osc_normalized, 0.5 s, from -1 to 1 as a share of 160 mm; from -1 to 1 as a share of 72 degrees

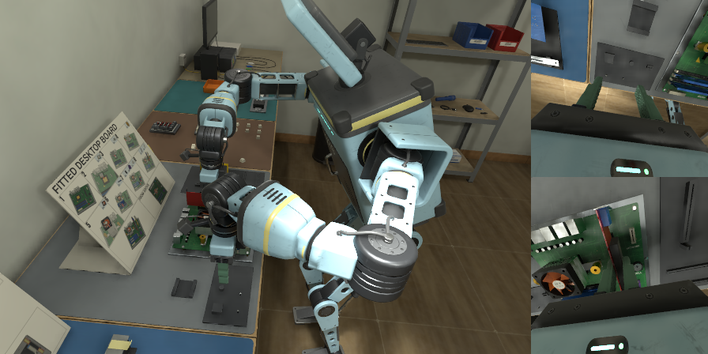R 490 11 69, 0 0 -100, -21 -98 0, 13. L 462 348 128, -1 1 -100, -21 -98 -1, 59. Base. Camera 492 896 764, -15 -81 -57, -99 14 7

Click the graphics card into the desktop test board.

[0.000, -0.001, 0.081, 0.000, 0.000, 0.000, 0.99, 0.000, 0.000, 0.000, 0.000, 0.000, 0.000, -0.06, 0.000, 0.000, 0.000]
